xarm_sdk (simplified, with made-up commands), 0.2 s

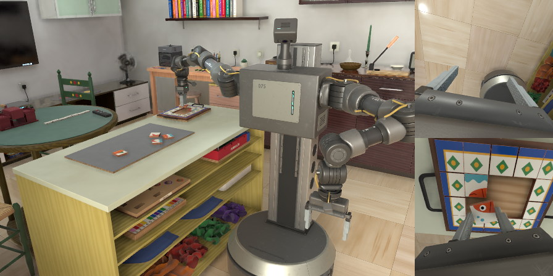R -250 -802 801, 0 0 -100, 94 34 0, 49. L 480 344 686, 0 0 -100, 0 -100 0, 110. Base. Camera 1494 593 1375, -77 -54 -34, -56 83 -3
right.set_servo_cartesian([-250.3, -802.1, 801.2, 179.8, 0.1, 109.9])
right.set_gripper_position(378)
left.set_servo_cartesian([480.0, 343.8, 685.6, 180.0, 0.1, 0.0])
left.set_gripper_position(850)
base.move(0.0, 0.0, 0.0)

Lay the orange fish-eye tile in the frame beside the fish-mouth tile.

right.set_servo_cartesian([-264.6, -802.3, 796.0, 180.0, -0.2, 100.1])
right.set_gripper_position(303)
left.set_servo_cartesian([480.2, 343.9, 685.4, 180.0, 0.1, 0.0])
